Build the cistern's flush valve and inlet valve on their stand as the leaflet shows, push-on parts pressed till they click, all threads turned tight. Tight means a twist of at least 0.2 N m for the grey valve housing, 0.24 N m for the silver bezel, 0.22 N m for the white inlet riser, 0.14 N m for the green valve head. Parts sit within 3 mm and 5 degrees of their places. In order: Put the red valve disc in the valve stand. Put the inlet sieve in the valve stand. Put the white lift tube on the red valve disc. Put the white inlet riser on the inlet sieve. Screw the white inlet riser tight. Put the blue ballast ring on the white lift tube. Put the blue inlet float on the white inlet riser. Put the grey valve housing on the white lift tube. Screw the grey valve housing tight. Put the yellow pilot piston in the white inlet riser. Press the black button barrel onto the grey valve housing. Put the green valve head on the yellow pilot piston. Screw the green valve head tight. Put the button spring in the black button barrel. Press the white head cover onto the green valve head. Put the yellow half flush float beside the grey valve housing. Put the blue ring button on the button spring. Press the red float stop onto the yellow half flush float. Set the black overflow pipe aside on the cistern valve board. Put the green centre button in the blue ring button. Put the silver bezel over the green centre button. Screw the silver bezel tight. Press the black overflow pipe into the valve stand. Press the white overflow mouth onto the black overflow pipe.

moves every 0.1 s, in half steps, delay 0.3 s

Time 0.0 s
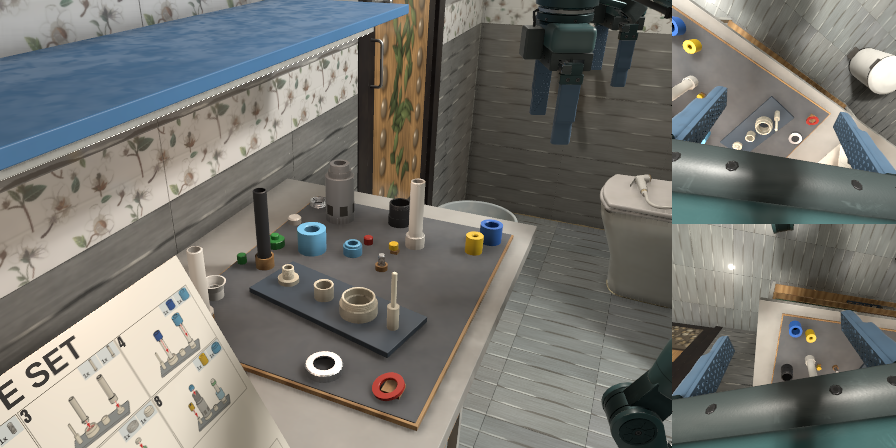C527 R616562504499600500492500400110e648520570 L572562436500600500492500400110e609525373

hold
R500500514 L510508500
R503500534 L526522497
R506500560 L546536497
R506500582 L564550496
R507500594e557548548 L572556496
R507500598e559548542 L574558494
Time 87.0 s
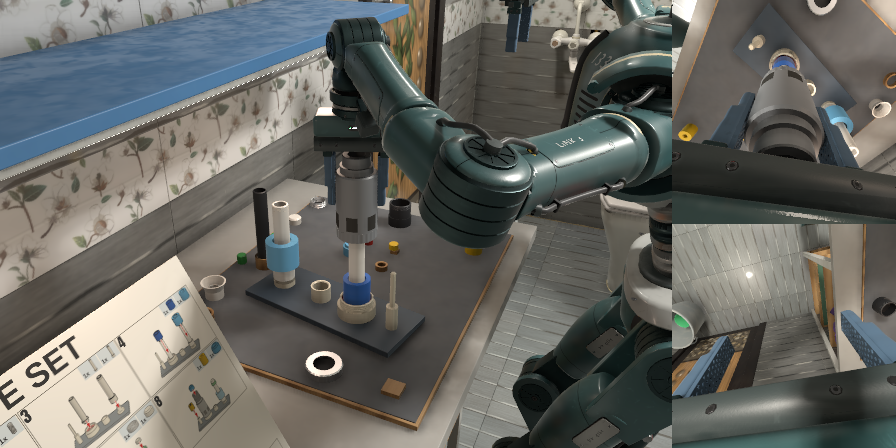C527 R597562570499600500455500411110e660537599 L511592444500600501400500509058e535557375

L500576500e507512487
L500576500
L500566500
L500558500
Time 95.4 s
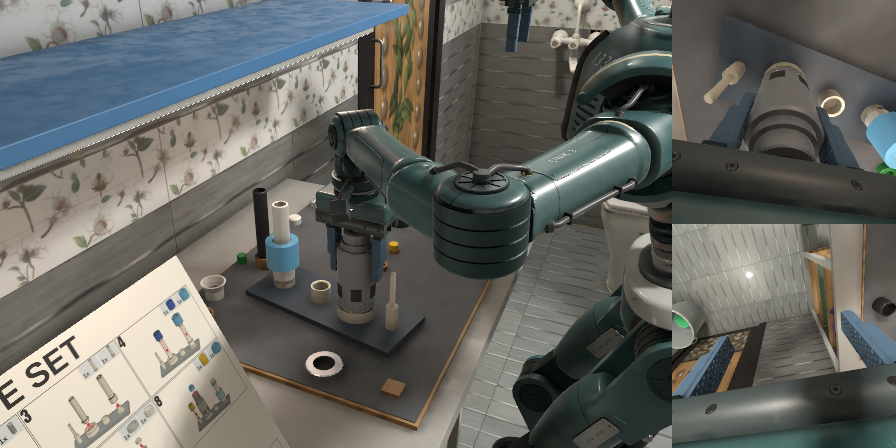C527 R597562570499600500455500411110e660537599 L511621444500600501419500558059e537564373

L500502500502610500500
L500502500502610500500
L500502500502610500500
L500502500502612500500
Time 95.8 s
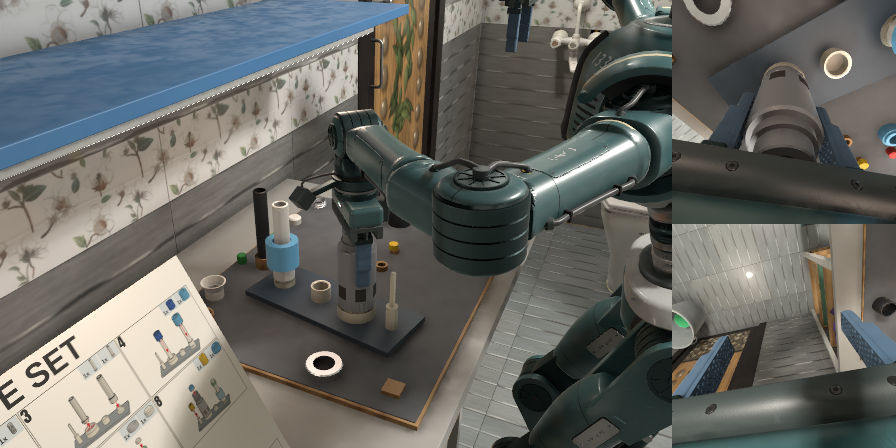C527 R597562570499600500455500411110e660537599 L511621444500600500486500599059e537564373

L500502500502612500500e500494500
L500502500502610500500
L500502500502610498500
L500502500502610498500
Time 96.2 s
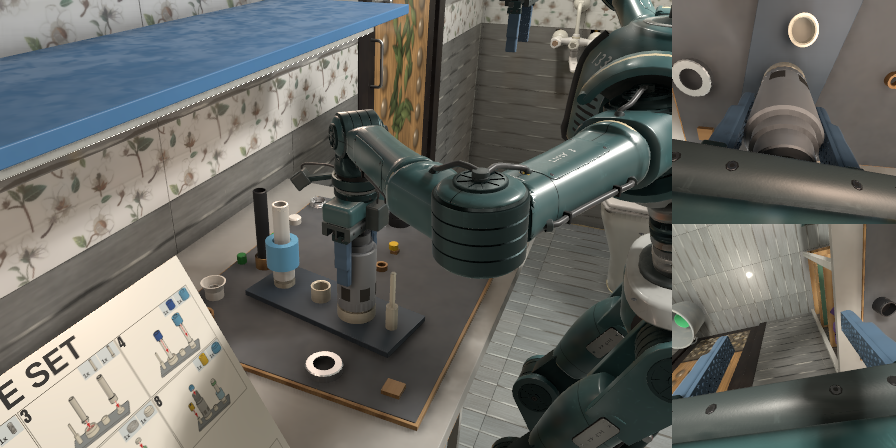C527 R597562570499600500455500411110e660537599 L511621444500600500554500584059e537564374

L500502500502610498500
L500502498502610498500
L500502498502610498500e502496498
L500502498502610498500
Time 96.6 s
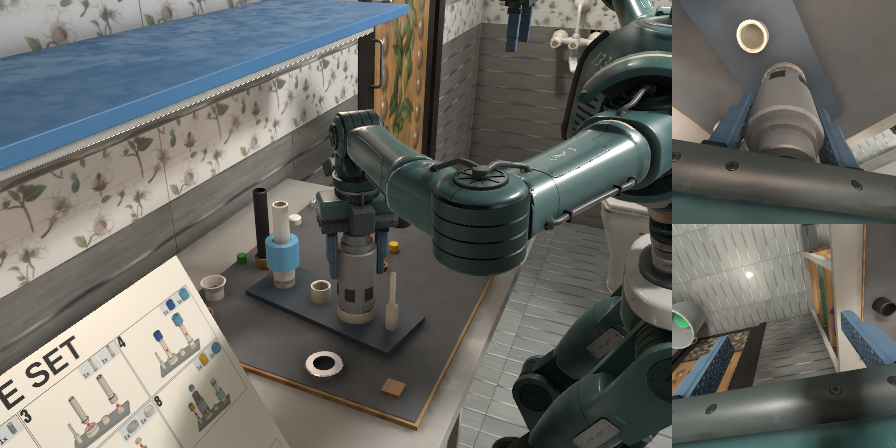C527 R597562570499600500455500411110e660537599 L511621445500600500600500509059e537564374

L498502500502610498500
L498502500502610498500
L498502500502610498500
L498502500500610498500e498492500
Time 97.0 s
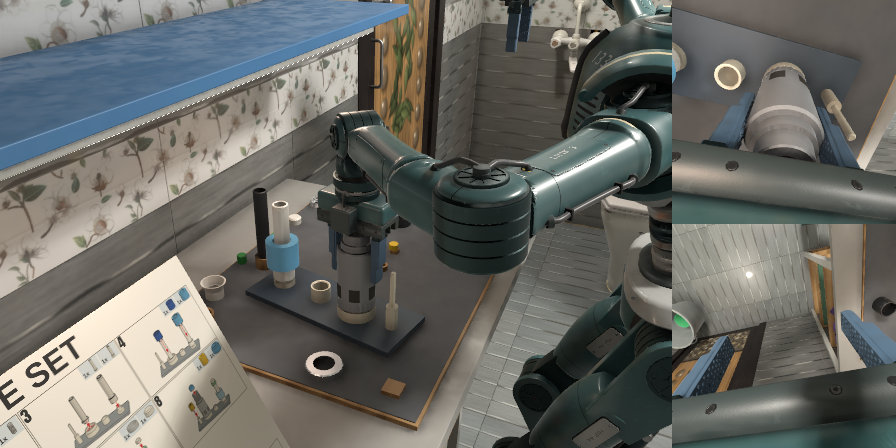C527 R597562571499600500455500411110e660537599 L511621445499600501575501434059e537563373

L498502500500612498500
L498502500500610498500
L498502500500610498500
L498502500500606500500
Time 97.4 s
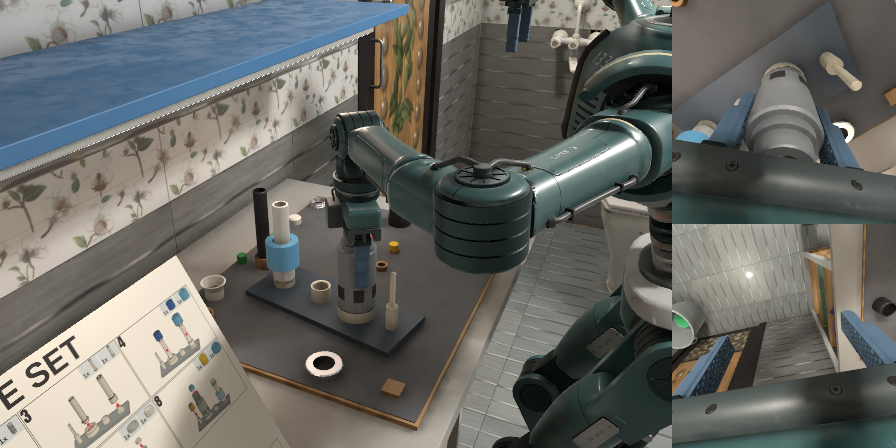C527 R598562570499600500455500411110e660537599 L511621444500600501505501400059e537563373

L498502500500590500500
L498502500500566500500
L498502500500536500500
hold
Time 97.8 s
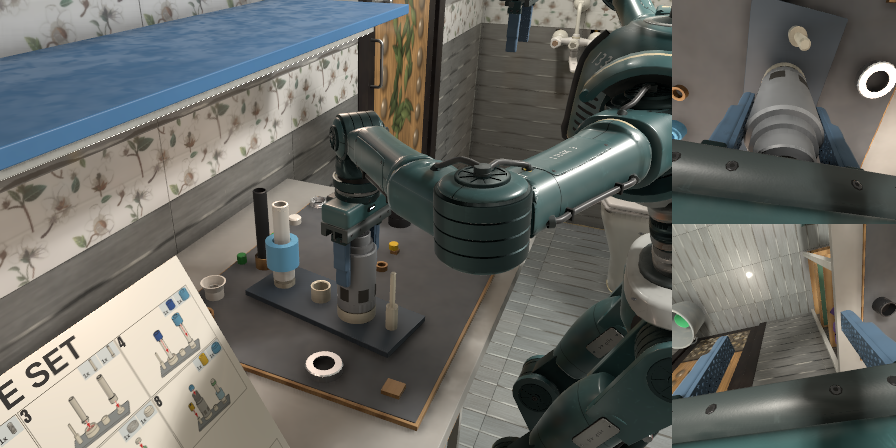C527 R597562570499600500455500411110e660537599 L511621444500600501433500426059e537563373

hold
L498500500500480498510
L498500500500458498509
L498500500500432500500
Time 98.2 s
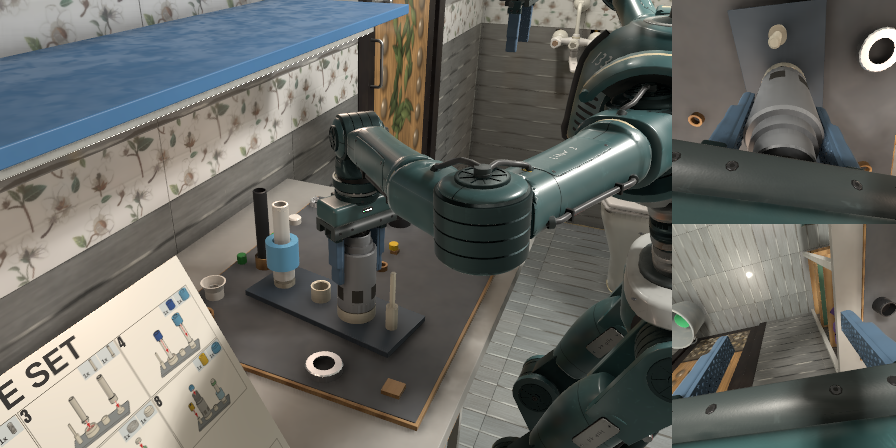C527 R598562570499600500455500411110e660537599 L511621444500600501418500443059e537563373

L500500502500414500500
L502500500500406500500e500496500
L500500500500404498500
L500500500500404498500
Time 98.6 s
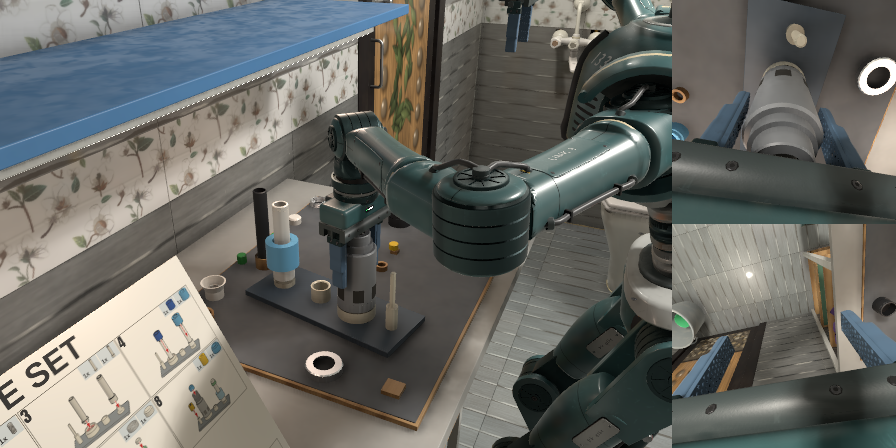C527 R597562570499600500455500411110e660537599 L510621444500600501444501417068e537564373

L500500500500404500500
L500500500500404500500
L500500500500404500500
L500500500500404500500e498494502
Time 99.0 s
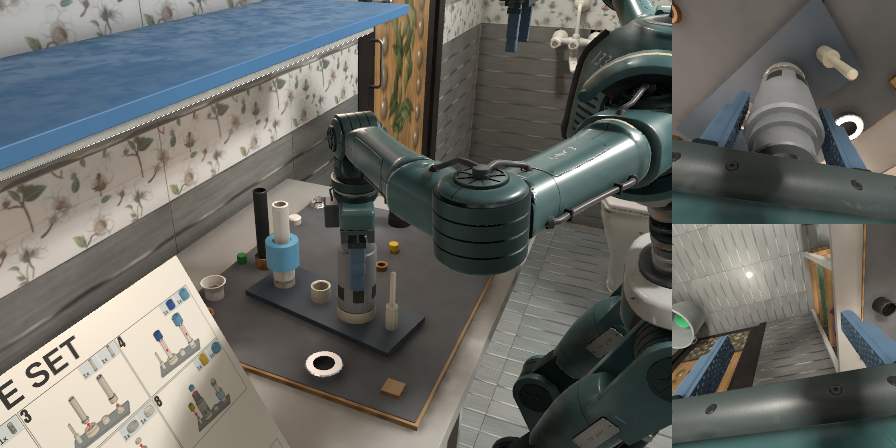C527 R597562570499600500455500411110e660537599 L511622444501600501510501401068e537563373

L500500500498406500500
L500500500500416500500
L500500500500432500500
L500500500500460500500
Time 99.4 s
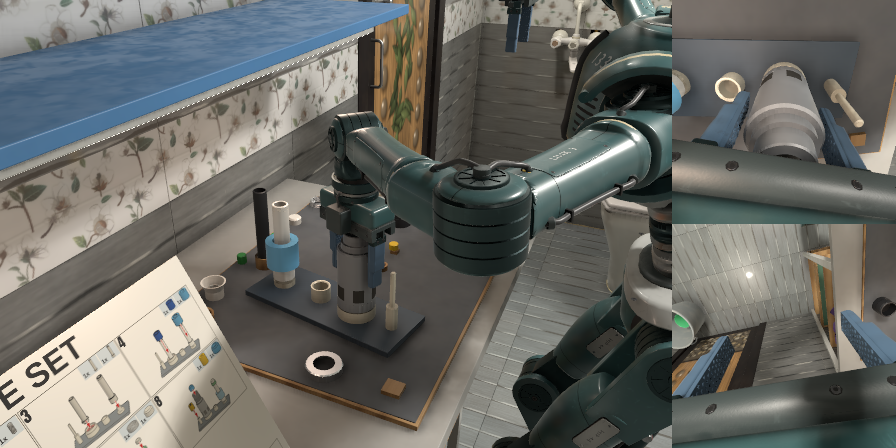C527 R597562570499600500455500411110e660537599 L511622444500600501572501431068e537563373

hold
hold
L500500500500500500487
hold
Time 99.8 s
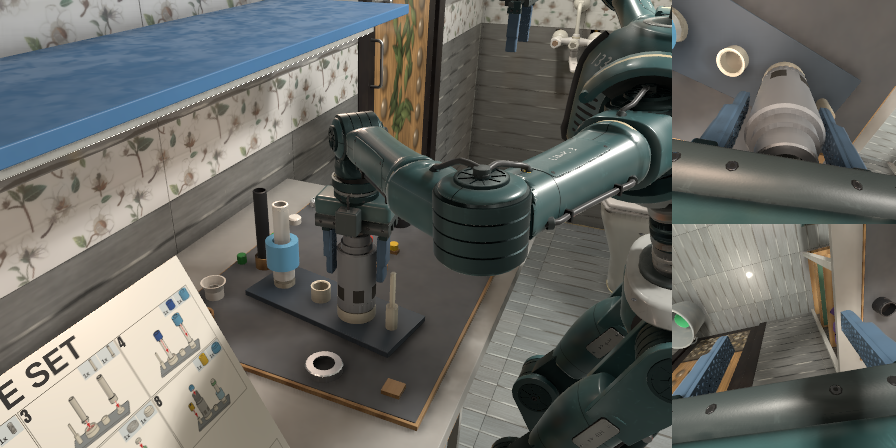C527 R597562570499600500455500411110e660537599 L511621444500600501594500465068e537563373

hold
hold
L500500500500504500500
L500500500500524500495
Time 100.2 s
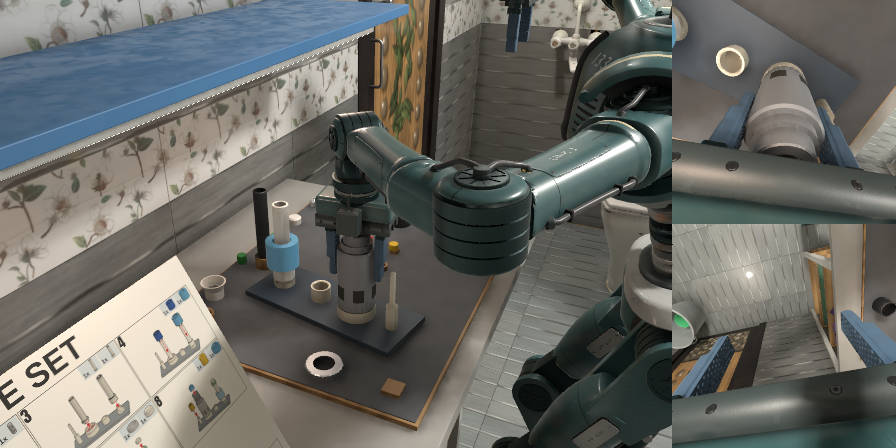C527 R597562570499600500455500411110e660537599 L511621444500600501594500465059e537563373

L500500500500546500500
L500500500500558500500
L500500500500562500500
L500500500500564500500
L500500500500566500500
